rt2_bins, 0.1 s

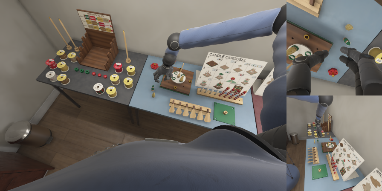R 678 -231 152, 14 3 -99, 4 100 3, 34, tips 0 -29 176, 15 28 178, -15 28 178. Base. Camera 122 -16 932, 48 -6 -88, -13 -99 0

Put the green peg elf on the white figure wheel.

0 125 143 121 127 129 126 197 128 128 128 128 128 128 128 128 128 128 128 128
